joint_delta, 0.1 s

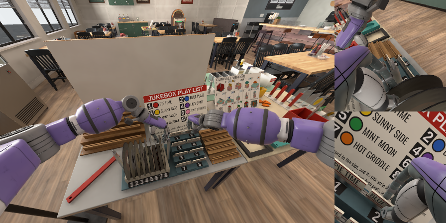R joints 94 37 -104 92 41 -39 55, 557 -86 133, 6 1 -100, 89 44 5, 14, tips 15 32 125, 21 61 125, 4 61 126, -13 62 122. L joints 74 42 -68 90 102 -63 -36, 442 73 177, -27 -12 -95, -26 97 -5, 13, tips 15 -33 125, 21 -62 126, 5 -61 125, -13 -62 122. Torso joints 483. Base. Head 6 42. Camera 142 9 640, 73 8 -67, 11 -99 0

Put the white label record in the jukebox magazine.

R500500500500500500500501t500500500i500500500m500500500r500500500 L500500500500500500500502t500502500i499499500m500499500r500500500 B500500500 E500500
